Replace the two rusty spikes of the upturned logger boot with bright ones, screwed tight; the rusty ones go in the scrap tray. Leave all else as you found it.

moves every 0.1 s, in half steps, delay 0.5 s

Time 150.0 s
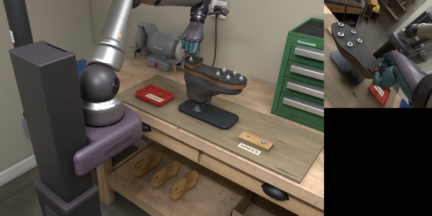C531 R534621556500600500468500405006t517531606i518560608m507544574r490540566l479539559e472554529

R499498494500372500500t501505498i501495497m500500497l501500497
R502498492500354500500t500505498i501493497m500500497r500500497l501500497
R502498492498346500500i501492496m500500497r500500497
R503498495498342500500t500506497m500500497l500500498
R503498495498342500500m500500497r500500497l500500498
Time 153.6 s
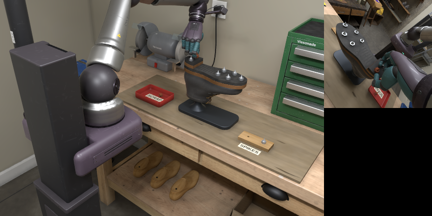C531 R534620556501600500469500405015t517526607i517568608m506543574r490540566l478540559e472554529

R501502496
Ri501495500
Ri500495500
Rt500501500i500495500
Rt500502500i500495500
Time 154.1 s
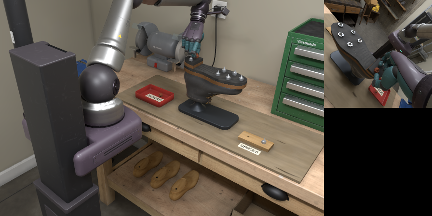C531 R534620556500600500467500406014t517526607i517568608m506543574r490540566l479539560e473555529

Ri501495500
R499498496500492500500t500501499i500498499
R499500496502454500500t501504497i501495497m500500498r500500498l500501498
R501500494502408500500t501507496i501493495m500500497r500500497l500500497
R499498494502372500500t501507496m500500497l501500497
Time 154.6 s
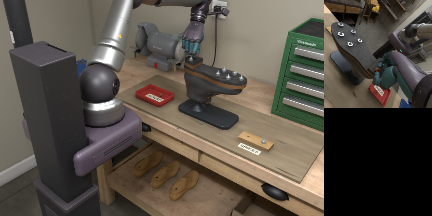C531 R534621556500600500467500406005t517531607i518560608m507543574r490540566l479539560e473555529

R502498492500354500500t501508496i502490495m500500497r500500497l501500497
R502496492498346500500m500500497r500500497
R504498493498344500500m500500497l500500498
R503498495498342500500m500500497r500500497l500500498
R505498497500344500500
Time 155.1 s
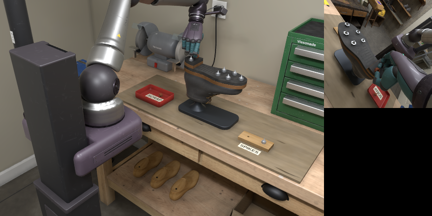C531 R534621556500600501493501400003t518533606i518559608m507543572r490540564l479539558e465549527

R505498497500344500500m500500497r500501497l500501498
R502498499502352499500
R500498498502390499500m500500497l500501498
Rm500501498r499501499
R498498500500474498500
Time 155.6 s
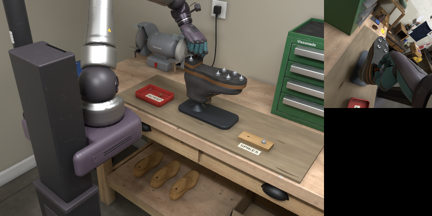C531 R535621555499600500582501442003t518533606i518558608m507543567r491540560l479539554e453532509

hold
Rm500501499r500501499l500501499
hold
Rt500506497i501492496l500501500
Rt500502499i500497499l500500501
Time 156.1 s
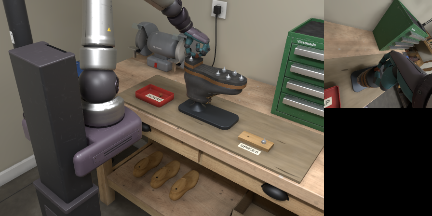C531 R536620555500600500599501517004t518533606i518559608m507544564r490541557l479541551e456523492

R499498498500508500500t500499500i500501500m500499501r500499501l500499501
R497498497500548500500t500496500i500503500
R497498497500594500500t500494500i500505499
R496498499500630500500t500493500i499509499m500499505r500500503l501499503
R494496499500648498500t500497500i499507499m500500506r500499504
R494498499500654498500i500503500m500500506
R494498499500656498500m500500506r500499505l500499505
